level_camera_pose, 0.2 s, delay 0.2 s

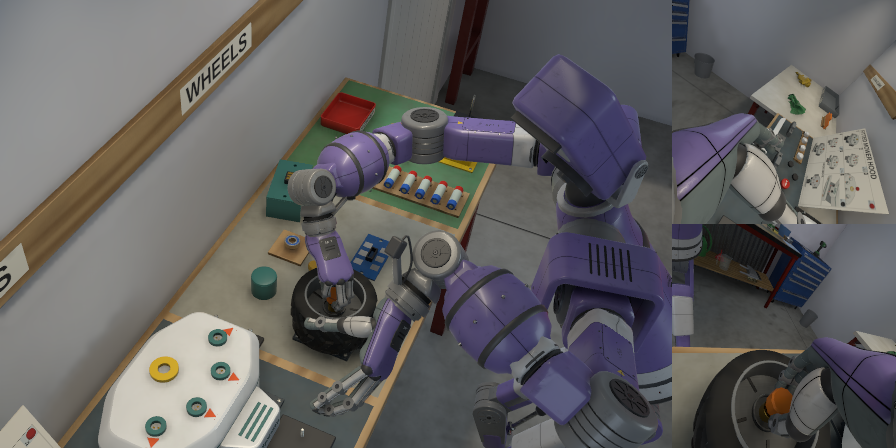R 81 1180 1002, 0 100 -1, 40 -1 -91, 26, tips 14 25 124, 23 67 126, 6 66 125, -10 42 56. L 36 900 640, -87 50 3, -13 -28 95, 96, tips 15 12 123, 21 -106 124, 4 -106 125, -13 -107 122. Base. Camera 2149, 5 70 71, 100 -7 0
R520795501500600499540499409026t500500500i500500500m500500500r500500500 L509725410413550503487472595096t500500500i500500500m500500500r500500500 B500500500

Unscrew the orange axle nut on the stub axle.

R521795501500600500525500403029t500498500i500501500m500502500r500499501
